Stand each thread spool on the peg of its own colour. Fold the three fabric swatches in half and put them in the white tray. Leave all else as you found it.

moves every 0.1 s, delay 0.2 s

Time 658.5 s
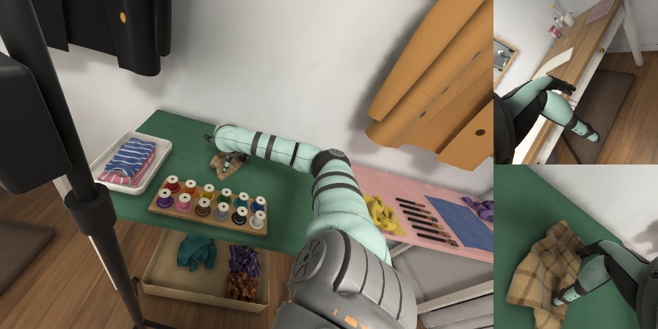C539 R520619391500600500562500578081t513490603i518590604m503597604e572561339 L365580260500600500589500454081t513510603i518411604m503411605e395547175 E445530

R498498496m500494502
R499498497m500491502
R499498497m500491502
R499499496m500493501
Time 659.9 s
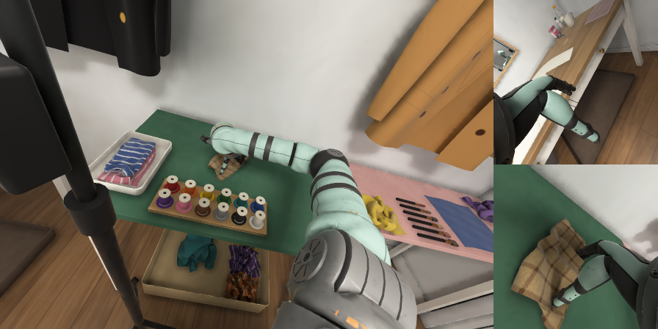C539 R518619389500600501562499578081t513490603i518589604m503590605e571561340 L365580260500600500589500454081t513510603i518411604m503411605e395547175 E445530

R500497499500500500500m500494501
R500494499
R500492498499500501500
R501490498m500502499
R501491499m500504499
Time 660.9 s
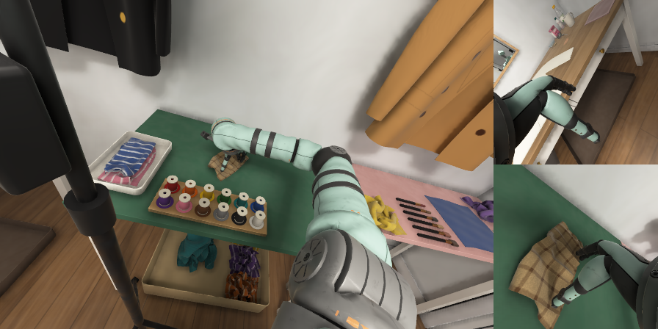C539 R518615389500600500562500578081t513489603i518589604m503590606e571559340 L365580260500600500589500454081t513510603i518411604m503411605e395547175 E445530

R502498500t500515501i500489501m500489499
R502497501t500515501i500488501m500488500
R502497501t500511500i500488500m500487500
R503497502t500505500i500496500m500494501
R504497502t500503500i500496500m500495500
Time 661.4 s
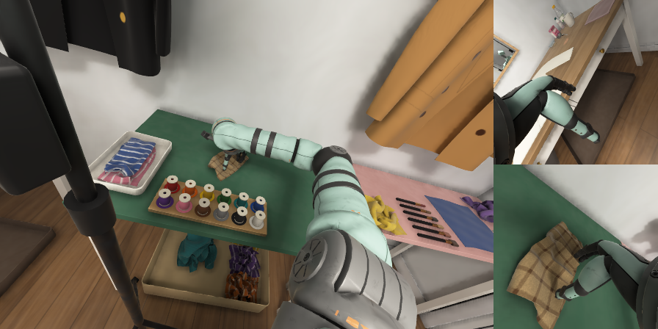C539 R518615389500600500562500578062t513504605i518578606m503579605e571558340 L365580260500600500589500454081t513510603i518411604m503411605e395547175 E445530

R504498502t500503500i500499500m500499500
R503498503t500510500i500494500m500497500
R503498503t500501500i500497500
R504499503t500507500i500495500m500496500
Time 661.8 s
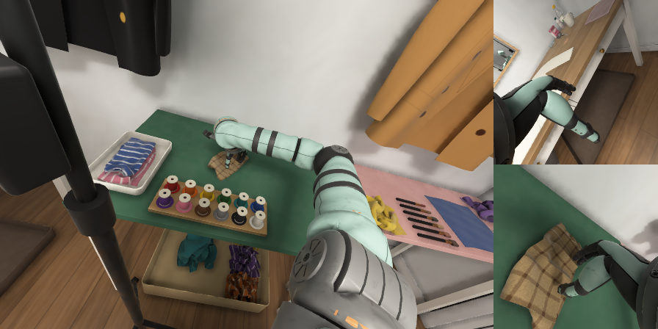C539 R520615391500600500562500578052t513508605i518573606m503573605e572558339 L365580260500600500589500454081t513510603i518411604m503411605e395547175 E445530

R504500502t500496500i500501500m500499500
R502501501t500496500i500501500
R501502500
R501502499
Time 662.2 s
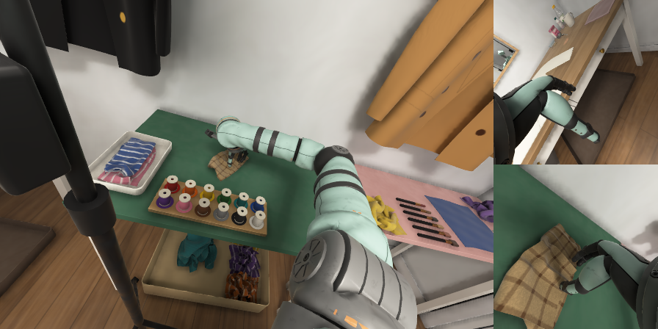C539 R521615392500600500562500578044t513513605i518569606m503570605e572558339 L365580260500600500589500454081t513510603i518411604m503411605e395547175 E445530

R501502499
R501501499
hold
hold
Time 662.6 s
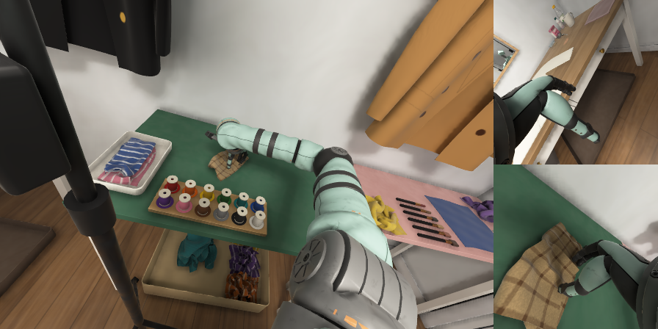C539 R521617393500600500562500578050t513508605i518570606m503570605e572559339 L365580260500600500589500454081t513510603i518411604m503411605e395547175 E445530

R500498499
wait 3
R501499499
R501500499
R500501498
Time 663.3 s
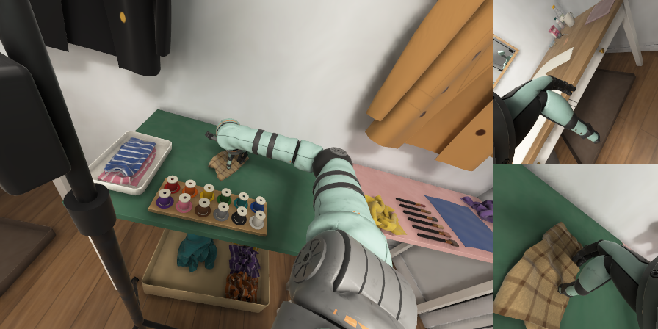C539 R521618393500600500562500578050t513508605i518570606m503570605e572560339 L365580260500600500589500454081t513510603i518411604m503411605e395547175 E445530

hold
R501500499
hold
hold
R500500499t500497500i500503500m500503500
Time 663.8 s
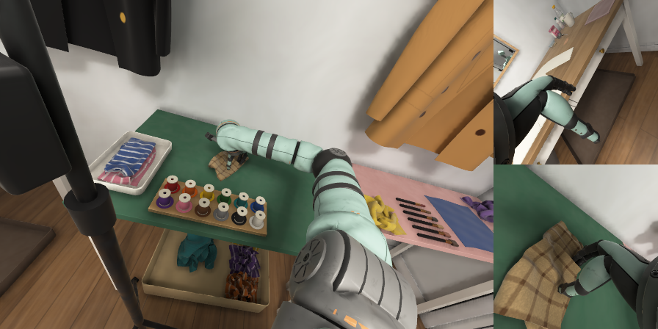C539 R521618393500600500562500578050t513508605i518570606m503570605e572560339 L365580260500600500589500454081t513510603i518411604m503411605e395547175 E445530

R500500498t499490500i500509500m500510500
R499501497t500483499i500514500m500518499
R499501496t500481497i500509500m500520498
R499500496t500484496i500507499m500517498
R499500497t500489496m500512499
R498500497t500498500m500505500
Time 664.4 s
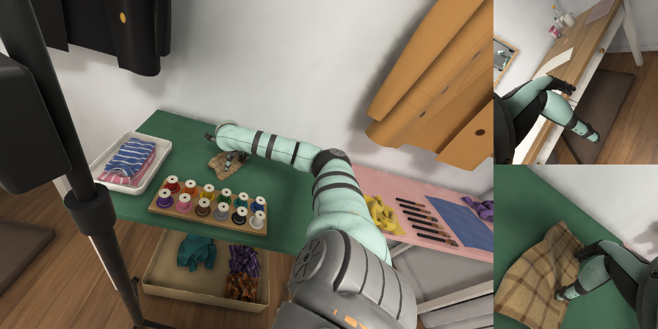C539 R520618392500600500562500578075t512496604i518583606m503584605e572560340 L365580260500600500589500454081t513510603i518411604m503411605e395547175 E445530

R499500496t500504502i500502500m501501500
R499500496t500507503m501498501
R499499497i500499501m500495501
R499500497t500505502m500493502
